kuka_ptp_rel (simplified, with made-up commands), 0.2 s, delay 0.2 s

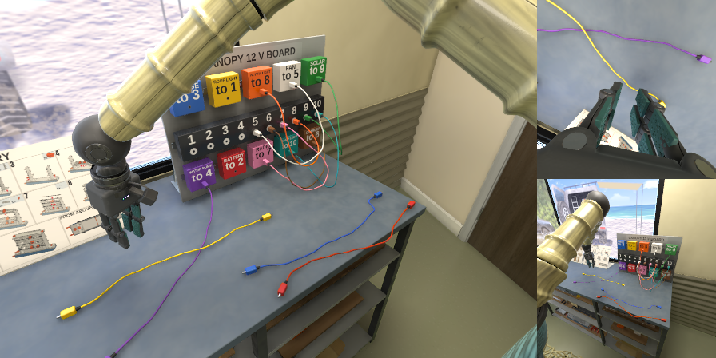R joints 123 4 42 92 -58 -44 44, 786 104 1010, 17 7 -98, -36 93 1, 26. Torso joints 705. Camera 231 162 1439, 64 -54 -55, -66 -75 -3

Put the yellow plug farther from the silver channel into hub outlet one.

PTP_REL {A1 3.34, A2 1.53, A3 -3.97, A4 3.07, A5 1.56, A6 0.84, A7 8.75}
SET_torso({t1 -1.0})
